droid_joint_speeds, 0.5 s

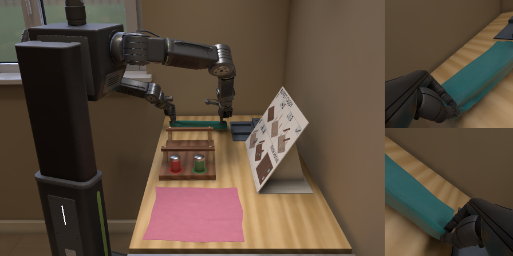R joints 76 51 -122 68 87 -10 19, 583 -364 48, -1 6 -100, 99 15 0, 0, tips 11 33 105, 14 43 105, 5 38 53, -9 36 47, -18 35 43. L joints 56 -1 -92 63 22 -52 91, 548 -129 49, 0 -26 -96, -100 1 0, 0, tips 13 -30 105, 14 -41 105, 6 -38 53, -9 -36 47, -18 -35 43. Torso joints 827. Base. Camera -1010 -789 700, 87 32 -38, 33 -94 -2

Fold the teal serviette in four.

[-0.37, 0.19, 0.44, 0.16, -0.60, -0.08, 0.31, 1.00, -0.001, -0.027, 0.009, -0.004, 0.029, 0.011, 0.000, 0.000, 0.007, -0.001, -0.002, 0.006, 0.000, -0.001, 0.004, -0.13, 0.02, -0.05, 0.12, -0.18, -0.08, 0.15, 1.00, -0.002, 0.028, 0.007, -0.006, -0.034, 0.011, 0.000, 0.002, 0.008, 0.000, 0.002, 0.007, 0.001, 0.002, 0.005, 0.002, 0.000, 0.000, 0.000]
